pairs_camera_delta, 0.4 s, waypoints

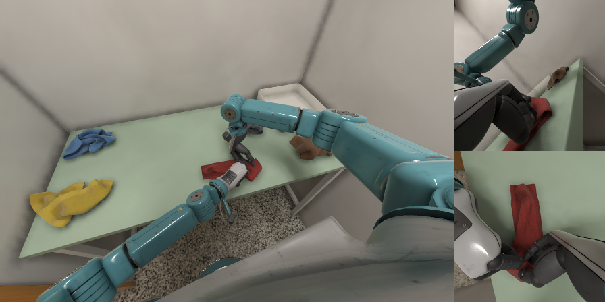R 84 48 618, 62 77 16, -46 19 87, 20, tips 15 30 124, 21 65 125, 4 64 125. L 72 79 611, 43 5 90, -47 86 18, 0, tips 21 -44 80, 17 -49 125, 6 -44 75. Base. Head -22 52. Camera 1357, 0 -61 -79

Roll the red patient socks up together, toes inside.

R: position x=+0 y=+1 z=-1 rotation rx=+0.5 ry=-0.4 rz=+0.5 grip=-13 thumb thumb_x=+1 thumb_y=+10 thumb_z=-2 index index_x=+0 index_y=-7 index_z=-1 middle middle_x=+0 middle_y=-4 middle_z=-1 | L: position x=+0 y=+0 z=+0 thumb thumb_x=+0 thumb_y=+0 thumb_z=+0 index index_x=+0 index_y=+1 index_z=+0 middle middle_x=+0 middle_y=+0 middle_z=+1 | base forward=+1 left=+0 turn_left=+0.0 | head pan=+0.2 tilt=+0.0
